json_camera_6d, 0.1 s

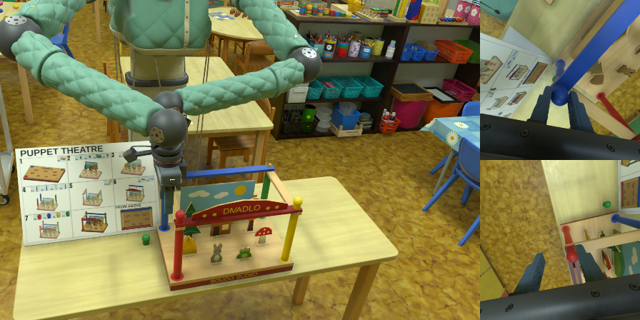R -184 104 1079, -11 84 53, -31 -54 79, 51. L -224 28 1310, -12 84 53, 68 46 -57, 27. Camera 1006, 11 -84 -53
{"right": {"position": [-0.184, 0.104, 1.079], "rotation": [-0.945, 0.077, -0.317, -0.308, -0.535, 0.787], "gripper": 0.051}, "left": {"position": [-0.224, 0.028, 1.310], "rotation": [0.724, -0.291, 0.626, 0.680, 0.456, -0.574], "gripper": 0.027}}

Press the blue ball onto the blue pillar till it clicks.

{"right": {"position": [-0.184, 0.104, 1.080], "rotation": [-0.945, 0.077, -0.317, -0.308, -0.536, 0.786], "gripper": 0.051}, "left": {"position": [-0.224, 0.026, 1.309], "rotation": [0.723, -0.293, 0.625, 0.680, 0.457, -0.573], "gripper": 0.043}}
